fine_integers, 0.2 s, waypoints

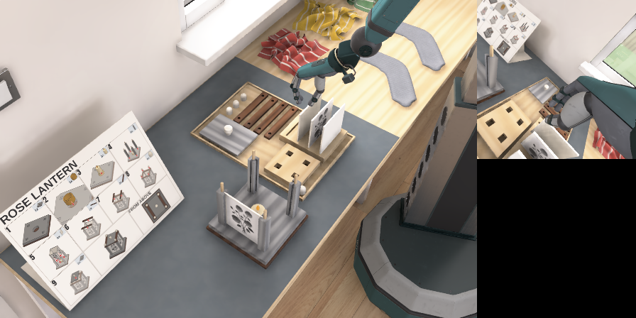R 109 -555 209, 17 -6 -98, -18 -98 3, 16, tips 15 31 125, 24 62 126, 7 63 125. Base. Camera 1144 -482 1197, -62 -16 -77, -24 97 -1
10870,-55500,20887,30713,-2693,2702,1638,1485,3113,12473,2374,6240,12582,654,6262,12538,0,0,0

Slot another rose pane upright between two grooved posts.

7118,-54624,20493,30406,-5013,3538,1606,1465,3093,12475,2372,6246,12581,652,6268,12536,1,0,-1
